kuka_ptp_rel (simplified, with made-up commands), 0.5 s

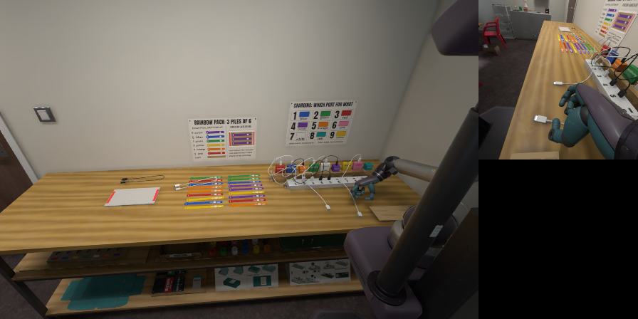R joints 63 90 73 79 141 -79 122, 467 -75 64, -48 15 -86, 30 95 0, 15, tips 17 26 107, 17 69 108, 6 43 74, -10 41 66, -21 39 59. Torso joints 720. Base. Camera -382 535 823, 85 1 -52, 0 -100 0

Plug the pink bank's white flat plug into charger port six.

PTP_REL {A1 -0.33, A2 5.68, A3 -3.33, A4 0.49, A5 -5.44, A6 1.21, A7 -4.56}
GRIP(15.7)
SET_torso({t1 1.9})
